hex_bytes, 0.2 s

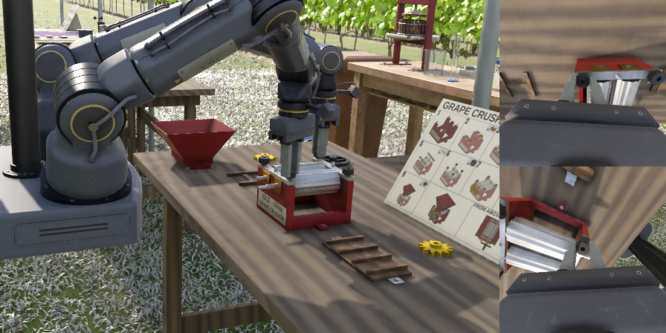R 102 382 1338, 0 100 -1, -61 -1 -79, 23. L 184 383 1521, -1 100 0, 28 0 -96, 23. Base. Camera 519, 1 27 96, 100 -4 0

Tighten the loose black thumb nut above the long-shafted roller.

7FF80080080180DDAFFFF7FC7FA801807806D77FF4800800800
